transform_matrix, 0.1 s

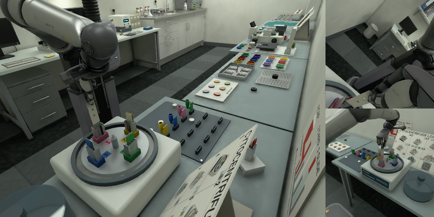R 410 -326 246, -7 1 -100, -99 13 7, 0, tips 13 34 105, 14 43 105, 6 37 55, -9 36 48. Base. Camera 855 -568 489, -52 67 -52, 81 59 -5
matrix: -0.130 -0.989 -0.071 0.410 -0.992 0.129 0.013 -0.326 -0.003 0.072 -0.997 0.246; gripper: 0.000; thumb: 0.013 0.034 0.105; index: 0.014 0.043 0.105; middle: 0.006 0.037 0.055; ring: -0.009 0.036 0.048
base: 0.000 0.000 0.000

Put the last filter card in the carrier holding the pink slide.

matrix: -0.129 -0.989 -0.071 0.408 -0.992 0.129 0.013 -0.325 -0.003 0.072 -0.997 0.242; thumb: 0.015 0.043 0.102; index: 0.015 0.037 0.103; middle: 0.006 0.037 0.054
